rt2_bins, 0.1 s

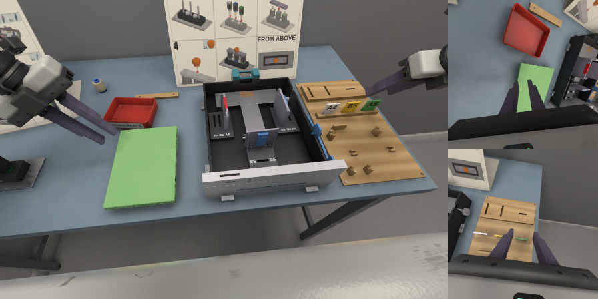R 538 -483 82, 50 1 -86, 1 -100 0, 54. L 454 241 84, 0 -43 -90, 36 -85 40, 24. Base. Head -6 56. Camera 141 -7 446, 56 -5 -83, -10 -100 0

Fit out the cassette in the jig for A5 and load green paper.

0 128 128 126 128 128 128 148 128 128 128 128 128 128 207 128 128 128 128 128
